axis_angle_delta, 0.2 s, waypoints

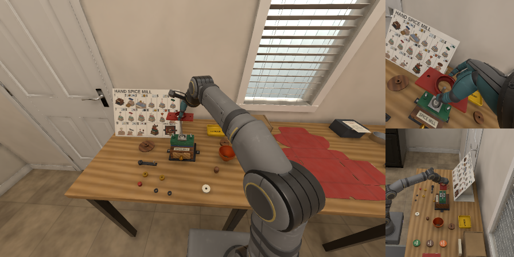R 515 251 258, 0 41 -91, 100 1 0, 33, tips 12 7 105, 13 67 105, 6 38 53. Base. Camera 25 164 571, 78 5 -63, 6 -100 0

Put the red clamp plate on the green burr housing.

position: 0.0 -0.5 -5.2; rotation: -0.40 0.09 -0.91 0.2; gripper: 1.8; thumb: 0.1 1.4 -0.1; index: 0.1 -1.3 -0.2; middle: 0.0 0.0 0.0
base: 0.0 0.0 0.0
